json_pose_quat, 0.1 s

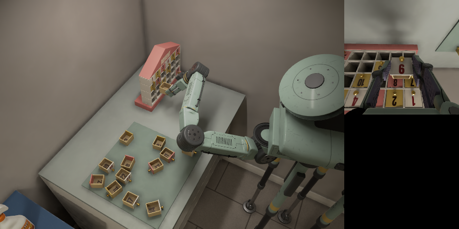R 725 -272 166, 60 -14 -79, 23 97 0, 49. Base. Camera 431 787 1255, 18 -62 -76, -97 -26 -1
{"arm": {"position": [0.725, -0.272, 0.166], "rotation": [0.322, 0.111, 0.940, -0.036], "gripper": 0.049}, "base": [0.000, 0.000, 0.000]}

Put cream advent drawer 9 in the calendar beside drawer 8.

{"arm": {"position": [0.715, -0.324, 0.178], "rotation": [0.323, 0.114, 0.939, -0.041], "gripper": 0.040}}
